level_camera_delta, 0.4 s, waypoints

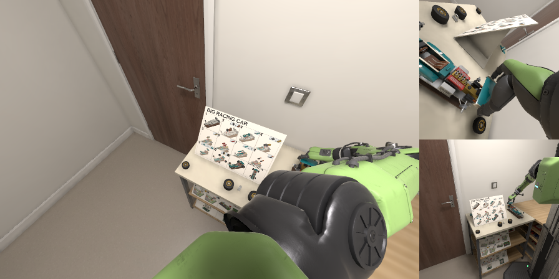R 505 691 397, 13 96 24, -89 0 46, 54, tips 15 0 125, 15 93 126, 6 45 63, -11 43 56. Base. Head -38 52. Camera 803, 0 79 61, 100 0 0

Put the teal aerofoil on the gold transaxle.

R500501498500500501485t501521501i501480501m500500500r500500500 B500500500
